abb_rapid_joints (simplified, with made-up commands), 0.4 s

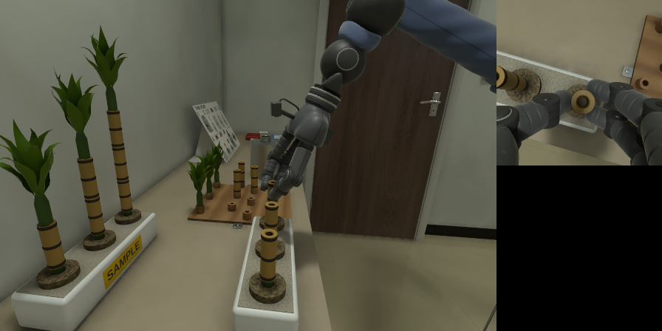R joints 124 14 -116 104 -60 3 -104, 817 80 149, 41 8 -91, 25 -97 2, 13, tips 0 -18 176, 15 17 177, -15 18 178. Torso joints 465. Base. Camera 796 566 344, 15 -94 -29, -99 -16 1
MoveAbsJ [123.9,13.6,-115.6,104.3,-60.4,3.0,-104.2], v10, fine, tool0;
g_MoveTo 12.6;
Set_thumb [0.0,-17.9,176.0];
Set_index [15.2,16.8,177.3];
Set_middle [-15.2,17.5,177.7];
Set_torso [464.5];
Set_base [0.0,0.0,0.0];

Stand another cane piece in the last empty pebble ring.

MoveAbsJ [123.4,13.5,-115.8,104.4,-60.2,2.4,-104.1], v20, fine, tool0;
g_MoveTo 0.0;
Set_thumb [0.0,-10.4,173.5];
Set_index [15.2,11.8,175.3];
Set_middle [-15.2,11.1,175.7];
